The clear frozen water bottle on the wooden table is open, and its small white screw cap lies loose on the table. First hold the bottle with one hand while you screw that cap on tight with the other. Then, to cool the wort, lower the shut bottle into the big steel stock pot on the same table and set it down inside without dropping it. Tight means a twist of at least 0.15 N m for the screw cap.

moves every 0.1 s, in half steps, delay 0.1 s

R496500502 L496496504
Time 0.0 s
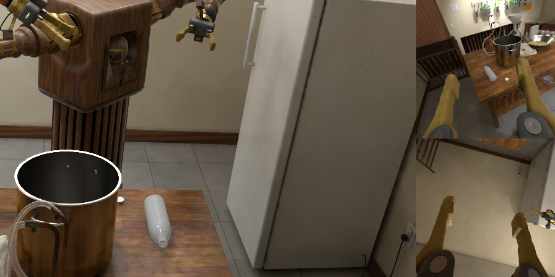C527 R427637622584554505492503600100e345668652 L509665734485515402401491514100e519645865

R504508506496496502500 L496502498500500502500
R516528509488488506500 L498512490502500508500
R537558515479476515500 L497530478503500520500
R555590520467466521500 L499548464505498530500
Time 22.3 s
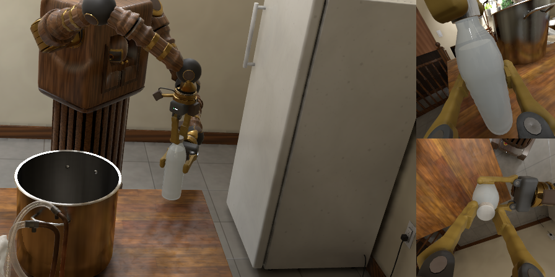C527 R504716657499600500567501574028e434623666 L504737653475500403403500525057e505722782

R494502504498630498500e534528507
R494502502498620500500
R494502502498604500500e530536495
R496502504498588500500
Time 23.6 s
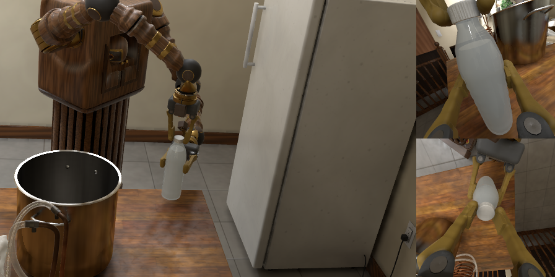C527 R504716657499600500597501475028e435622668 L503737653474500403403499526057e505721782

hold
hold
hold
hold
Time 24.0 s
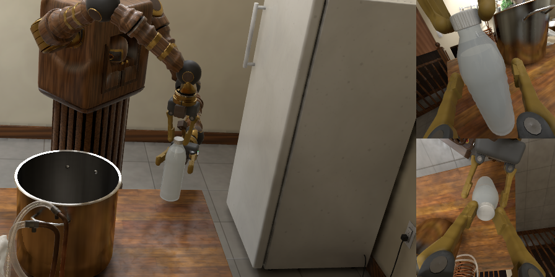C527 R504717657499600499597501474028e435623668 L503737653474500403403500526086e505721782

L499496514
L503496530
R492484502 L510498554502500500503e513502528
R488464498500500498500 L517498573
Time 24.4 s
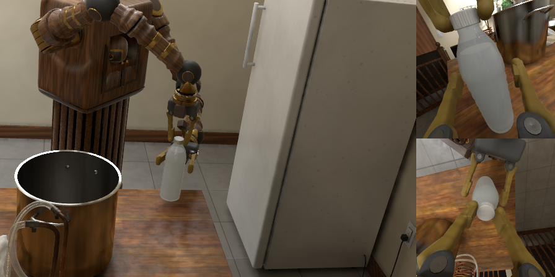C527 R504717656499600499597501474028e435623668 L504737654475500403403500525086e506722784

R475436485 L519492587506500498504
R455412464 L520486593512500496500
R436394446 L520476591520500493500
R421386435 L517470589528500493500
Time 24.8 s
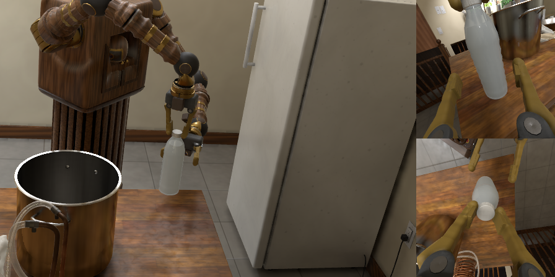C527 R501709654500600500597500474028e429618667 L507736668475504403403500525090e514721797

R417382431 L517468579532500491500
R417382429 L515472567530500493500
R417382429 L512480548522500495500
R417382429 L505488526514500497500
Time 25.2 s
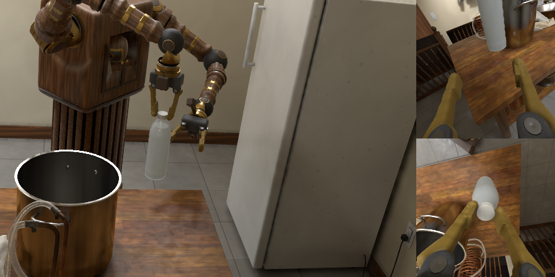C527 R489690642501600500597499475028e413612664 L511732681476520405403500524090e530701808

R415382429
R415382429
R413390425 L496496502
R407402419
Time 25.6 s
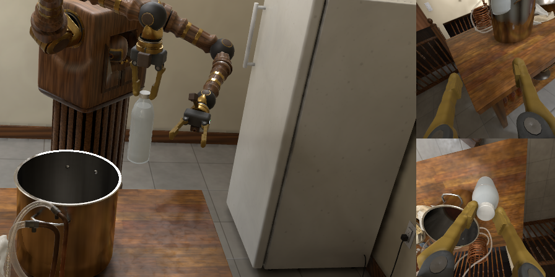C527 R473668628501600500597499475028e398610662 L512730684476526406403499524090e533692809

R400424410
R394448398
R390468392
R390482390
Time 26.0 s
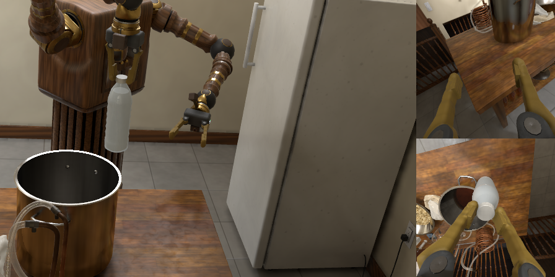C527 R458656611501600500597499475028e392613659 L512730684476526407403499524090e533692809

R390498394
R394516398
R411550419
R440592448
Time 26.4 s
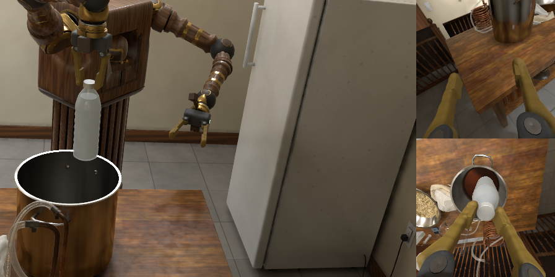C527 R442656594501600500597499475028e391618654 L512730684476526407403499524090e533692809

R467626477
R484642497e511550470
R490646504e519550471
R490648506e527552471
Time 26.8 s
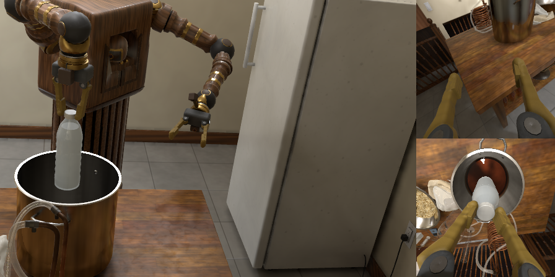C527 R436675586500600500597500475028e385626650 L512730684476526407403499524090e533692809

R490644506
R490636506
R492616506
R492590506
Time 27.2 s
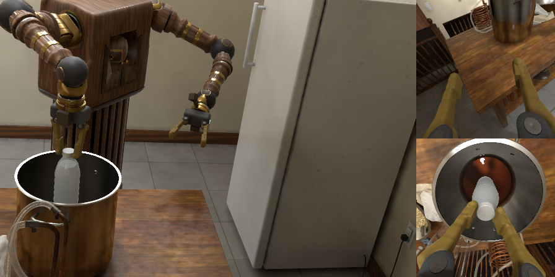C527 R436702586500600500597500475028e382633646 L512730684476526407403499524090e533692809

R492566506
R492552506
R492536506
R492518506
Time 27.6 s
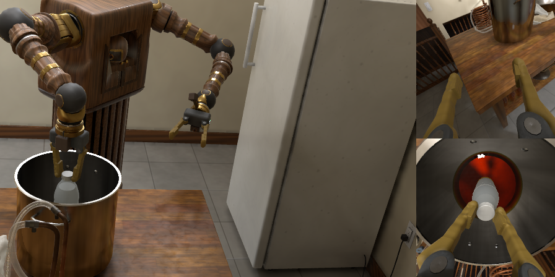C527 R436717586500600500597500475028e383639643 L512730684476526407403499524090e533692809

hold
hold
hold
hold
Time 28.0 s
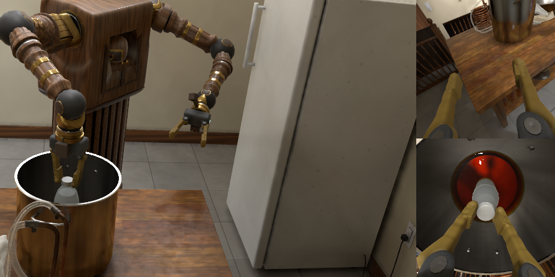C527 R436720586500600500597500475028e383640643 L512730684476526407403499524090e533692809

hold
hold
L496498502
hold
